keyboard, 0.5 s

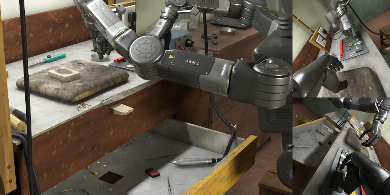R 62 506 1734, -1 100 -2, -62 -2 -78, 5, tips 17 32 106, 19 59 109, 7 45 62, -10 43 56, -22 42 51. L -134 455 1588, 0 100 0, -25 0 -97, 40, tips 15 -20 124, 21 -74 125, 4 -74 125, -12 -75 122, -28 -77 109. Base. Camera 1458, 1 36 93, 100 -2 0

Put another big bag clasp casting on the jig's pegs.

R> a1 f8 w1 k1 e4 j1 x5 thumb 1 -1 1
